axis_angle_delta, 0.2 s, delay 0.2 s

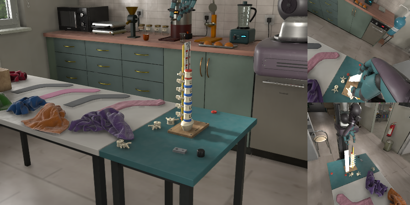R 519 -139 453, 23 25 -94, -13 -95 -29, 24, tips 15 20 125, 15 74 125, 6 44 75, -10 40 66, -21 39 60. Base. Camera -64 1127 561, 45 -83 -32, -88 -47 -1

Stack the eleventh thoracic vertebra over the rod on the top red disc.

position: 4.1 -1.0 -8.8; rotation: -0.16 0.72 -0.67 10.9; gripper: 2.4; thumb: 0.0 0.0 0.0; index: 0.0 0.0 0.0; middle: 0.0 0.0 0.0; ring: 0.0 0.0 0.0; little: 0.0 0.0 0.0
base: 0.0 0.0 0.0
